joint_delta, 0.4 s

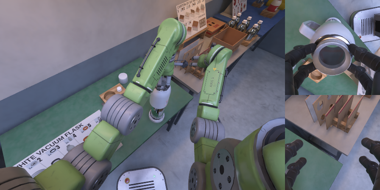R joints 24 -4 68 57 152 93 -118, 639 -445 328, 62 -27 -74, -40 -92 0, 100, tips 19 -58 146, 18 58 147, -18 58 146, -18 -58 146. L joints -41 35 58 25 104 165 133, 497 -163 368, 0 1 -100, -98 21 0, 51, tips 19 33 146, 18 -34 146, -18 -34 146, -18 32 146. Torso joints 834. Base. Camera 106 -13 850, 56 -8 -82, -14 -99 0

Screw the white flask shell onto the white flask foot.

R500499501501500500500499t500500500i500500499m500501500r500500500 L493503492507504501518485t499470489i500543482m500542483r500460483 B500500500
